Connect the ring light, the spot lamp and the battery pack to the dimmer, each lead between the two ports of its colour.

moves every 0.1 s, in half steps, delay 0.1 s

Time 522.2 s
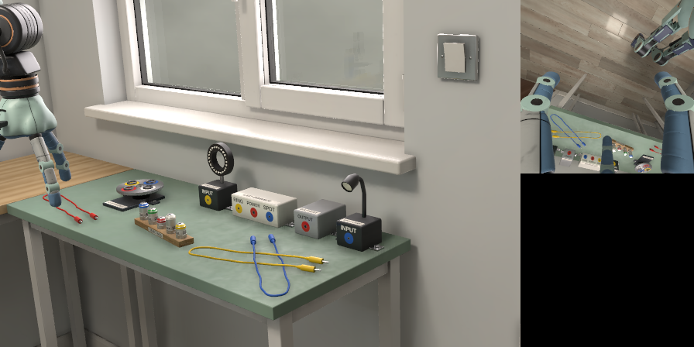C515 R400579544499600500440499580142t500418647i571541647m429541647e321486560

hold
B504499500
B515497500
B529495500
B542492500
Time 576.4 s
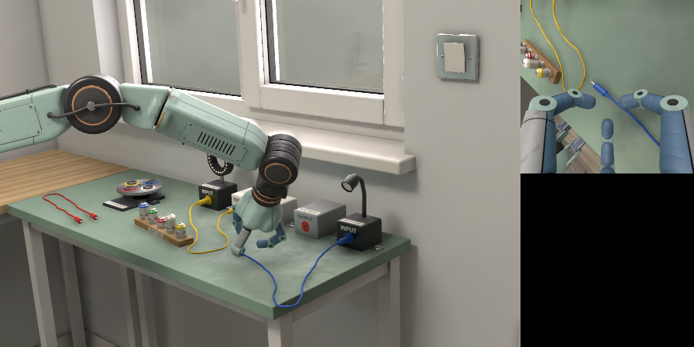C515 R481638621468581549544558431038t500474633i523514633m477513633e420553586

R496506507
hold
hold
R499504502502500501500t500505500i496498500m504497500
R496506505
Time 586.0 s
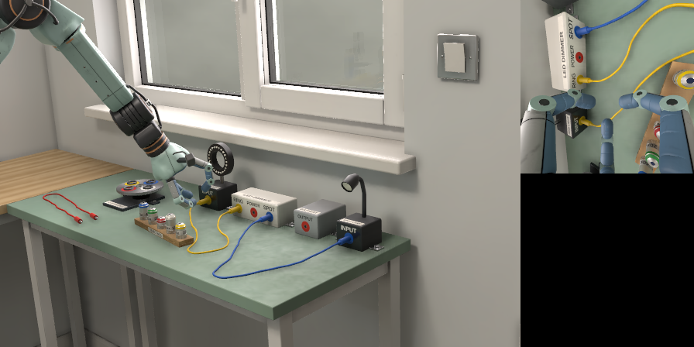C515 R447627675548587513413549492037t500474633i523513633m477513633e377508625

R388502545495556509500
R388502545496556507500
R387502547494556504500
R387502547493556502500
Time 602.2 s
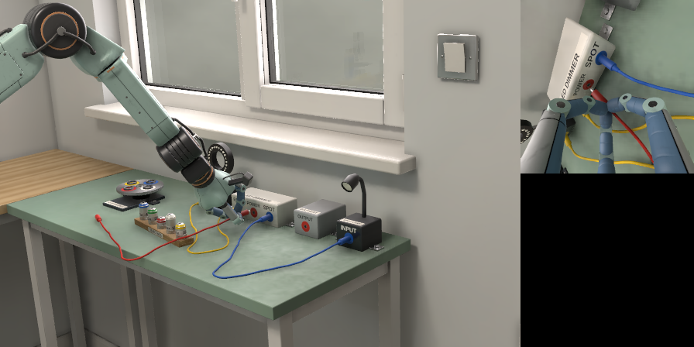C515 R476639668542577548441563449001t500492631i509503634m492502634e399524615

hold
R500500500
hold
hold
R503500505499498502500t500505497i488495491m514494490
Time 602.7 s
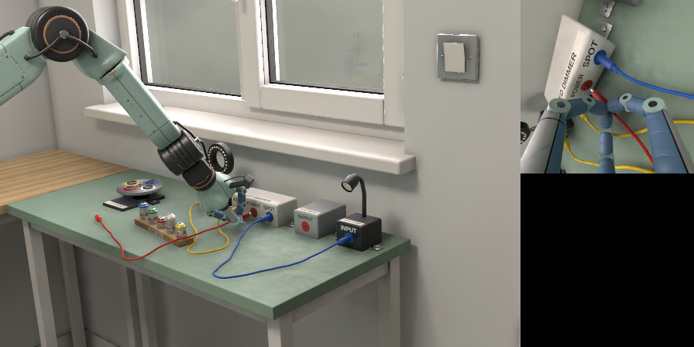C515 R476640668542577548441563449001t500492631i509503634m492502634e400524615

R505502510497496503500t500506496i486494489m515493488
R507502511497496503500
R508500509
R508498507499498502500m516493488
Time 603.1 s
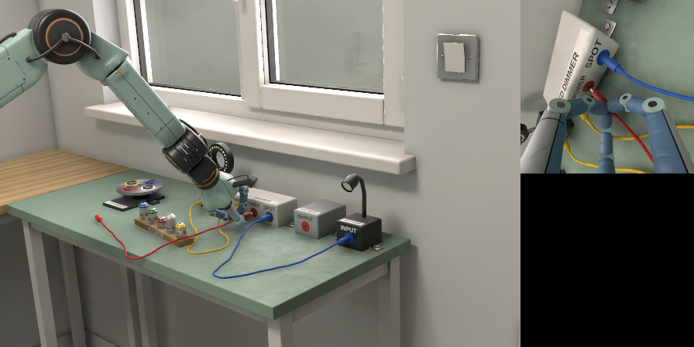C515 R477640669539579548441561447001t500492631i509503634m492502634e400525615

R506500506
R507500504
R506500506
R508500509t500507495i485494488m516493487
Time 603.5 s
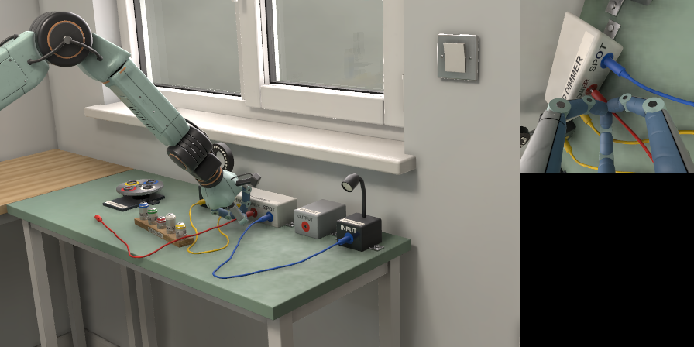C515 R479640671538579548441560446001t500493631i509503634m492503634e401527616

R513500513t500508495i484493487m518492486
R516500516t500509494i482492485m519490484
R518500516i482491484m520490483
R515498513
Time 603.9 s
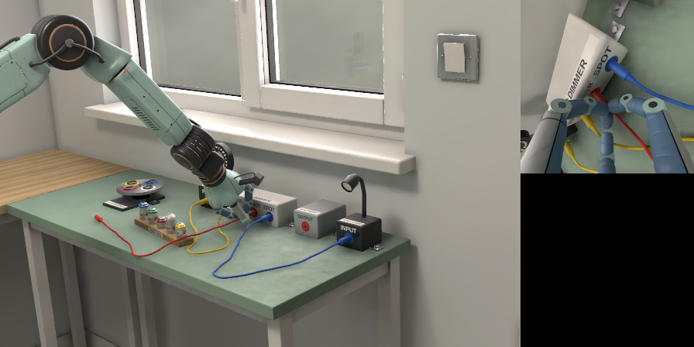C515 R480640672538580547441560446000t500494630i509505634m492504635e402528616

R513500511t500508494
R505502504i481489484
R499502497
R497502497
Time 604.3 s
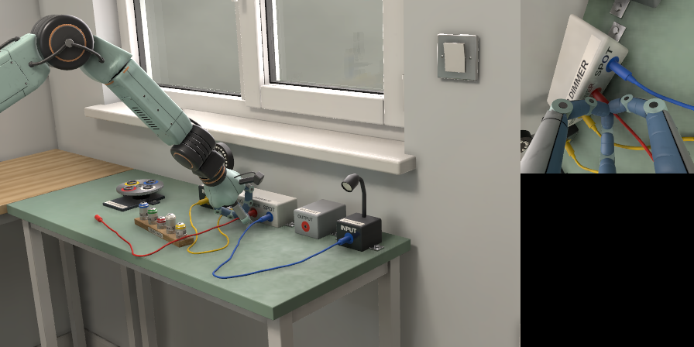C515 R480640672538579548441560446000t500495630i509505634m492505635e401528616

R495502496m521488482
hold
R499500497t500508494i483492485m519490484
Ri482491484m520490483
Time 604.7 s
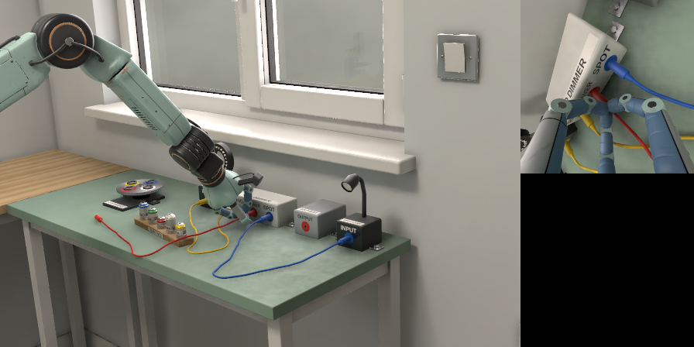C515 R479640672538579548441561446000t500494631i509503635m492503635e401528616

Rt500509493i481491484m521490482
Rt500510492i481491483
hold
hold
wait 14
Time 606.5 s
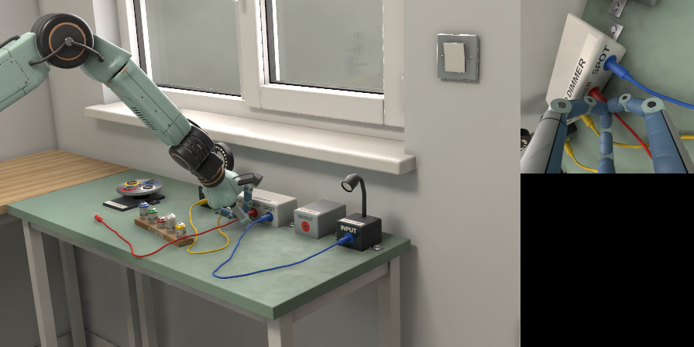C515 R479640671538579548441561446000t500493632i509503635m492502635e401527616

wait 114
Rt500510492
Rt500503495i488495488m513494487
R498500499t500491499i503504495m498503495
Rt500482502i513510498m486510497
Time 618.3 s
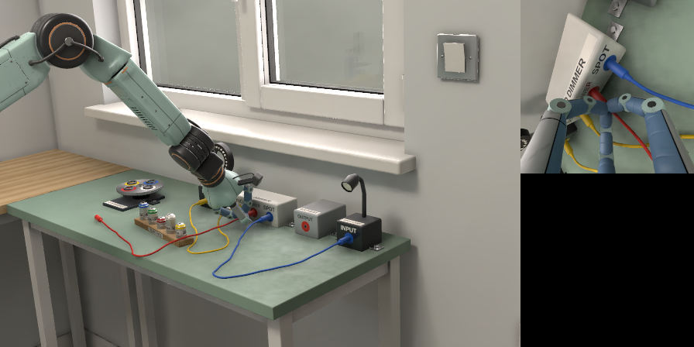C515 R479640671538579548441561446001t500492631i509502634m492502634e401527616

Rt500483502i515512500m484512499
Rt500489502i512508502
Rt500496500i505503501m494504501
Rm499501501
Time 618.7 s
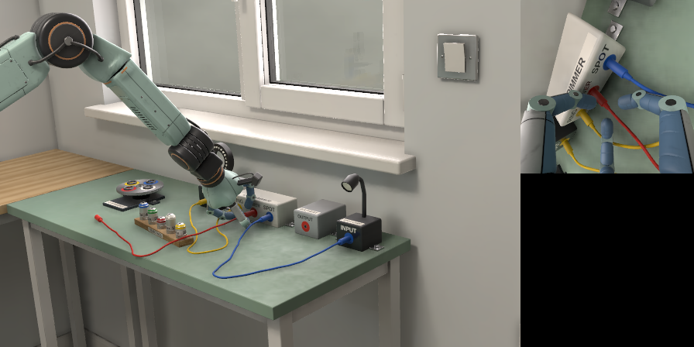C515 R479640671538579548441561446037t500474633i523513632m477513632e401527616

hold
hold
hold
R496496494
R487488487
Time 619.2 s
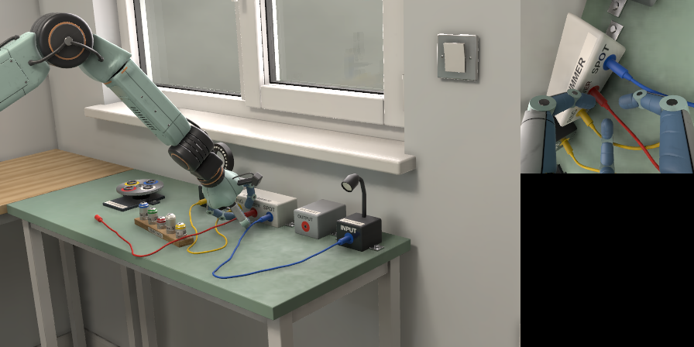C515 R479640671538579548441560446037t500473633i523513633m477513633e401527616

R476470483498498499500
R464456482498494499500
R437454485496482499500
R414460492492470499500
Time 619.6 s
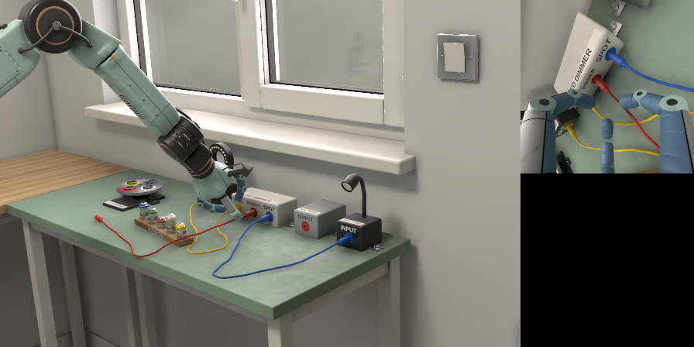C515 R470631667536580549445560442037t500474633i523513633m477513633e395517613

R401474507492462499500
R396488522492456499500
R396494533494452498500
R397498535496452499500
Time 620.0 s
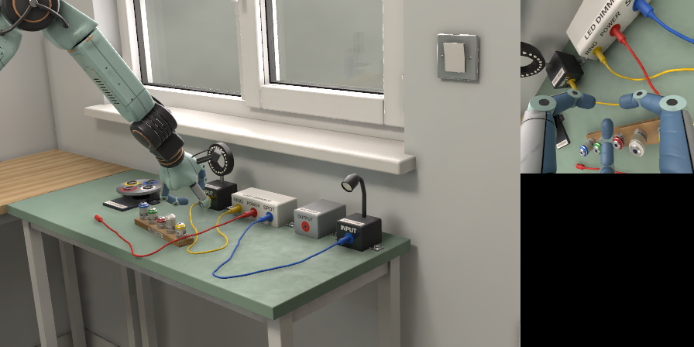C515 R450627671523582552464557426037t500474633i523513633m477513633e388509612

R395500536496450499500
R396500539499450497500
R398502540501450498500
R399506538503448497500
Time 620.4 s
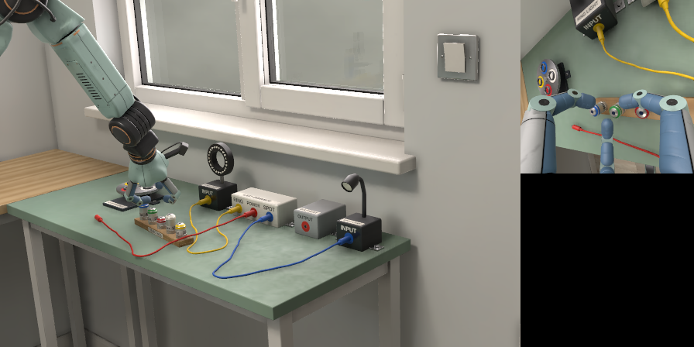C515 R427627679505582556495557418037t500474633i523513633m477513633e382505614

R401508538503448497500
R401514536503448499500
R404530535503452503500
R416544531503460505500
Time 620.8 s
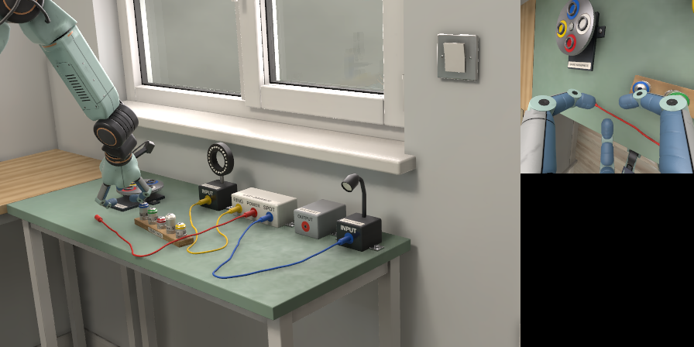C515 R405630687484581556528558423037t500474633i523513633m477513633e379506619

R443546519501474504500
R468540508499488504500
R487524502
R497508501499500502500
